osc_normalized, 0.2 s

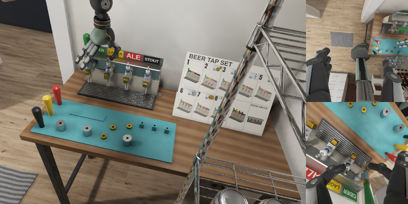R 594 -276 217, -1 -1 -100, -70 71 0, 49, tips 0 -35 130, 23 100 132, 0 32 132, -23 102 129. L 537 145 543, 0 0 -100, 0 -100 0, 126, tips 0 76 145, 23 -74 147, 0 -74 147, -23 -74 147. Base. Camera -111 -552 671, 75 5 -66, 17 -98 12

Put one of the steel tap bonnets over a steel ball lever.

[0.000, 0.000, 0.000, 0.000, 0.000, 0.000, -0.01, 0.000, -0.066, 0.068, 0.000, -0.049, 0.042, 0.000, 0.065, 0.056, 0.000, -0.046, 0.036, 0.000, 0.000, 0.000, 0.000, 0.000, 0.000, -1.00, 0.000, 0.000, 0.000, 0.000, 0.000, 0.000, 0.000, 0.000, 0.000, 0.000, 0.000, 0.000, 0.000, 0.000, 0.000]
